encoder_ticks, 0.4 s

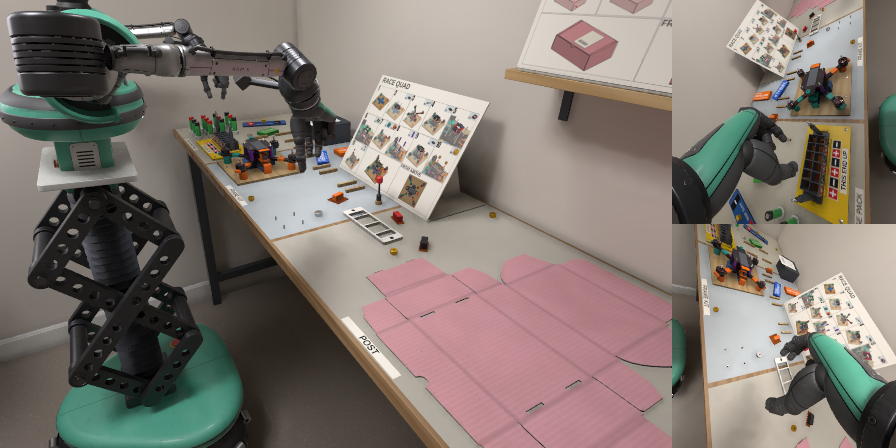R joints 52 106 -52 118 124 -52 -45, 379 -363 187, 2 0 -100, 65 76 1, 71, tips 15 4 124, 24 89 125, 6 90 125, -10 40 66, -21 39 59. L joints 101 101 -94 118 112 -62 -39, 380 357 184, 0 -1 -100, -63 77 -1, 21, tips 15 -22 125, 15 -72 125, 6 -43 74, -10 -40 66, -22 -39 60. Torso joints 297. Base. Camera 19 -1156 494, 42 78 -47, 88 -47 -1
2639,3259,1451,3387,3456,1454,1531,71,15,4,124,24,89,125,6,90,125,-10,40,66,-21,39,59,3193,3196,980,3390,3327,1339,1609,21,15,-22,125,15,-72,125,6,-43,74,-10,-40,66,-22,-39,60,297,0,0,2048

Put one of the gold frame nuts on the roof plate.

2639,3257,1451,3385,3456,1452,1531,71,15,4,124,24,90,126,6,90,125,-10,40,66,-21,39,59,3193,3194,980,3390,3326,1338,1611,21,15,-21,125,15,-72,125,6,-44,74,-10,-40,66,-21,-39,60,297,54,-91,2047
